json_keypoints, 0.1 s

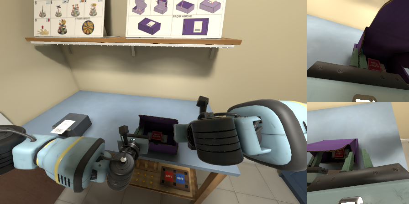R 497 -121 158, 70 -5 -71, -2 -100 5, 26. L 565 57 89, 96 -16 -25, -16 -99 3, 2. Base. Camera 233 0 466, 83 0 -56, 0 -100 0
{"right": {"points": [413.4, -115.5, 243.4, 497.9, -98.6, 156.8, 497.0, -144.4, 159.1]}, "left": {"points": [450.7, 76.6, 118.5, 563.6, 46.4, 89.1, 567.1, 68.2, 88.4]}, "base": [0.0, 0.0, 0.000]}

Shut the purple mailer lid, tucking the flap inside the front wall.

{"right": {"points": [429.4, -144.3, 271.4, 499.8, -119.1, 174.8, 508.8, -163.7, 180.6]}, "left": {"points": [451.2, 83.3, 116.9, 563.3, 49.7, 88.6, 567.4, 69.8, 88.6]}}
